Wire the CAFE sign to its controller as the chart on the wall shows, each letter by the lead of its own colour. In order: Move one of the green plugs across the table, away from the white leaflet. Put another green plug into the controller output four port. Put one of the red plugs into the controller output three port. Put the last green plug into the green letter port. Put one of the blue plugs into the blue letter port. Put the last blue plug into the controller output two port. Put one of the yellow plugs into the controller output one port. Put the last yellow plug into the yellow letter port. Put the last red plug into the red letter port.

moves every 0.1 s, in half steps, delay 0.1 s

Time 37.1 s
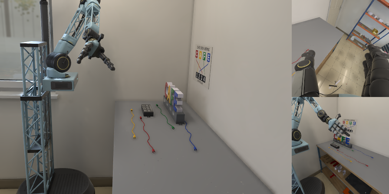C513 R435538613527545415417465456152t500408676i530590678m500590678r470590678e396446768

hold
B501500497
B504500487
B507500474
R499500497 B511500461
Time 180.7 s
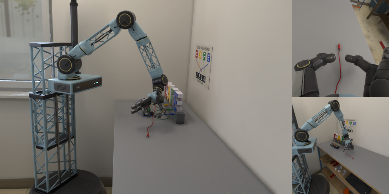C513 R512627656479569431402484514026t500475658i530624657m500524660r470624657e467478706

R489554442503518495500
R489550456502510497500
R492542471501504498500
R493532481
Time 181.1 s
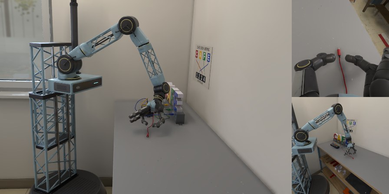C513 R510639644473571435404486525026t500475658i530624657m500524660r470624657e472489695

R496518491
hold
hold
hold
R496512500501494498500
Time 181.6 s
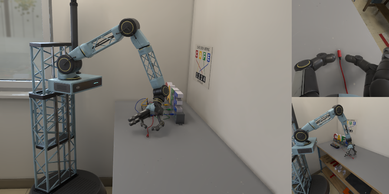C513 R509641643473571435404486524026t500475658i530624657m500524660r470624657e473490695

R494524499501488498500
R490532496500486500500
R491534495500488500500
R493532496
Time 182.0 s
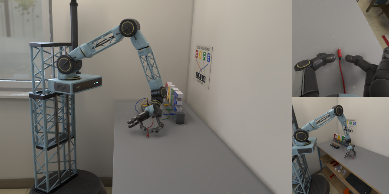C513 R508646642478571433402486517026t500475658i530624657m500524660r470624657e474492696

R496524495
R498514496
R498508499
hold
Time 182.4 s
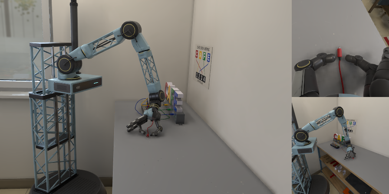C513 R507650641480571433402487515025t500475657i530624657m500524660r470624657e476495696

hold
Rt500503501m500496500
Rt500504501m500495500
Rt500504501m500495500
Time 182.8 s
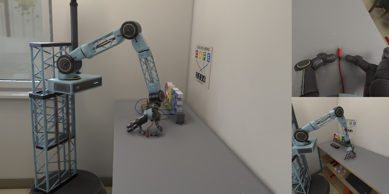C513 R507650641480572433402488516021t500476657i530624657m500521660r470624657e476495696

Rt500504501m500495500
Rm500495500
Rt500503500m500495500
Rt500503500m500495500
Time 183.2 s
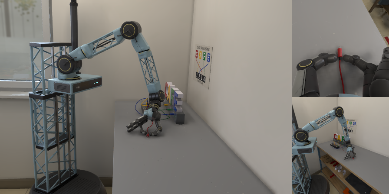C513 R507650642480572433402488515012t500480658i530624657m500515660r470624657e476495696

Rt500504500m500495500
Rm500495500
Rt500504501m500495500
Rt500502499i500499501m500495497r500499501
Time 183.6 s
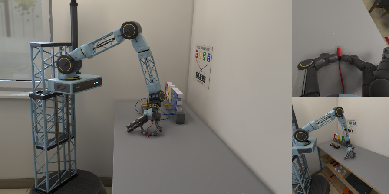C513 R507650642480572433402487515006t500482658i530624657m500512661r470624657e476495696

Rt500508495i500494505m500485490r500495504
Rt500513491i500493506m500477483r500493506
Rt500515491i500492506m500475482r500493506
Rt500517490i500492506m500474481r500492506
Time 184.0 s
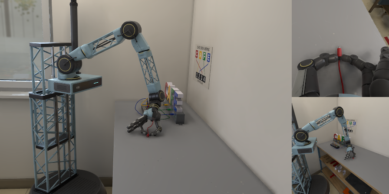C513 R507650642480572433402487515006t500482658i530619662m500511661r470621660e476495696

Ri500492506r500492506
Ri500492505m500474482r500492506
Ri500492505r500492506
Ri500492505
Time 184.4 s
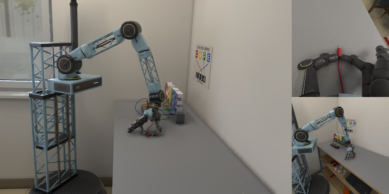C513 R507650642479572433402486515006t500482658i530608670m500511661r470618662e476495695

R499502497i500492505r500492506
R499498497i500492504
R499494497
R501488498i500496502r500492506
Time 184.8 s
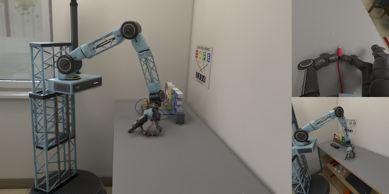C513 R507650641479572433402486516006t500482659i530598675m500511661r470615665e475494695

R500478496i500496501r500492505
R501466491i500497501r500492505
R501454487t500515491i500497501m500479486r500493504
R502440482t500511493i500495502m500484490r500492505
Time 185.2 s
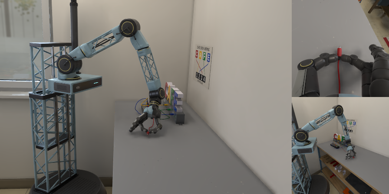C513 R507643640480572433402487515006t500482659i530594676m500511661r470605671e472489695

R502424485500498500500t500509495i500497502m500487493r500492504
R504406490i500499501r500495502
R507392504500494500500i500502499e447426514
R508384521499490502500t500510494m500486492r500498501e438420525
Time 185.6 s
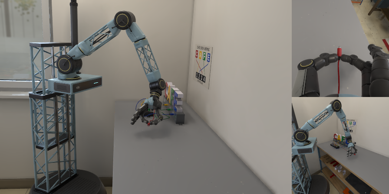C513 R508625638482572433402487513006t500482659i530592677m500511661r470598675e462476695

R509386547499482502500t500511493i500502499m500484490r500497501e433420537
R510396572498476503500t500513492m500481488
R512410592498470503500t500515491m500479486
R514428607498466503500t500516489m500477484
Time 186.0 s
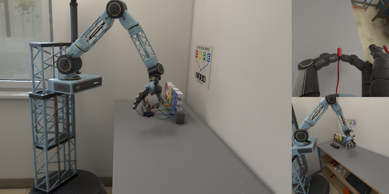C513 R511603651492571430401486496006t500482659i530594676m500511661r470595676e449460704

R513446618500464504500t500517488m500474482
R511460624498464503500
R512472627498464503500
R512480629498464503500t500516489m500476484r500499500
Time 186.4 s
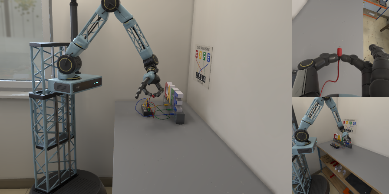C513 R514594677510570429406483471006t500482659i530594676m500511661r470595676e440452714

R512488629498466503500t500517489m500475483
R512496629498464503500t500517488m500474482
R514502630498464503500r500501500
R512508629498464503500
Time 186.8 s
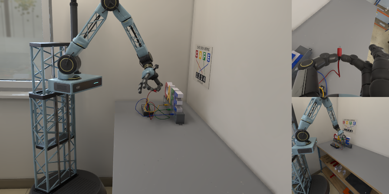C513 R517592704526569433417480448006t500482659i530594676m500511661r470594676e437450723

R511514631499464502500
R511518631499464502500
R512522629499464502500
R512528627499466502500
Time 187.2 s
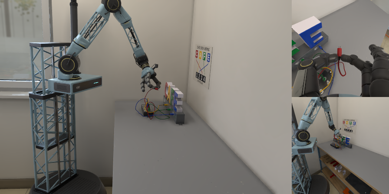C513 R520596731541569440433478429006t500482659i530594676m500511661r470595676e440453732

R512532627497466501500
R512534627497466501500
R512536627497466501500
R512540622499466502500
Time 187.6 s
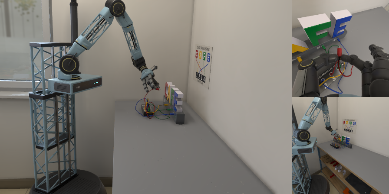C513 R523603758553568450452475416006t500482659i530594676m500511661r470595676e446459743

R511546619499466502500
R513550620498466499500
R513554620498466499500
R513558618498468499500e528552562
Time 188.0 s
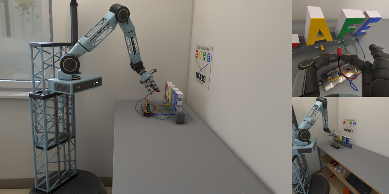C513 R526613783563568462473473407006t500482659i530594676m500511661r470595676e453469754

R512560611498470499500
R514562604498470499500
R515562594500474500500
R515560579500478500500
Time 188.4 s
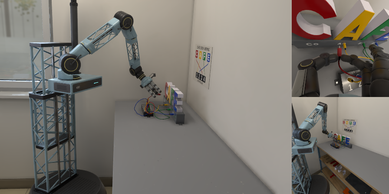C513 R529626806569567474492471405006t500482659i530594676m500511661r470595676e458481766

R513556567501484498500
R513550552501490498500
R514542539503494499500
R513534524502496501500t500516489m500477485r500499500
